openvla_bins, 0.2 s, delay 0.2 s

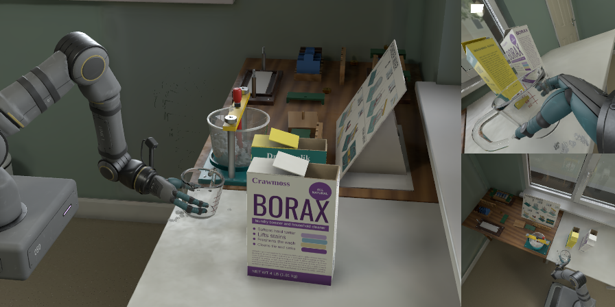R -68 98 1586, 93 22 30, 19 41 -89, 80, tips 13 -10 103, 17 83 105, 2 81 106. Base. Camera 821, -1 -91 -42

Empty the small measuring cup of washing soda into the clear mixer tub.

129 132 129 128 128 128 208 128 128 128 128 128 128 128 128 128 128 128 128
